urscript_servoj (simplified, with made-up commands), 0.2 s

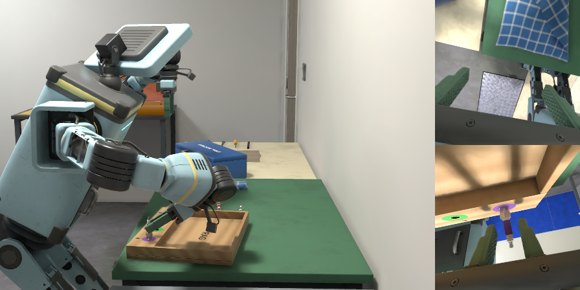R joints 117 65 -105 109 -53 112 52, 290 -339 74, -83 6 -55, -7 -100 0, 33. L joints 72 95 -1 135 -54 115 -128, 255 387 270, 0 0 -100, 0 -100 0, 110. Torso joints 386. Base. Camera 506 -1806 557, -3 98 -18, 100 3 0
right: servoj([2.0398, 1.1313, -1.8368, 1.9100, -0.9290, 1.9554, 0.9138])
right: rq_move(179)
left: servoj([1.2580, 1.6653, -0.0104, 2.3634, -0.9394, 2.0134, -2.2403])
left: rq_move(0)
set_torso([0.386])
set_base([0.000, 0.000, 0.0000])

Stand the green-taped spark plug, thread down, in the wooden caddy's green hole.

right: servoj([2.0427, 1.1314, -1.8332, 1.9114, -0.9308, 1.9555, 0.9090])
left: servoj([1.2589, 1.6653, -0.0111, 2.3634, -0.9394, 2.0135, -2.2403])
